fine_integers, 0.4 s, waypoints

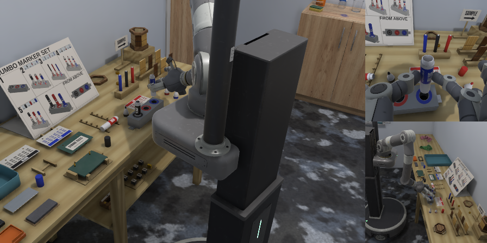R 549 -256 937, 89 7 -44, 9 -100 3, 19, tips 0 -22 176, 30 103 172, 0 20 178, -30 103 172. Camera -494 801 1717, 53 -64 -55, -75 -66 4
54931,-25566,93653,-26483,-1450,-16482,1853,0,-2181,17577,3034,10281,17226,0,2002,17765,-3034,10288,17220

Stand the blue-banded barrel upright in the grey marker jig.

54547,-26163,91293,-25285,-2252,-17015,383,0,-1783,17420,3034,10254,17241,0,1389,17530,-3034,10261,17235
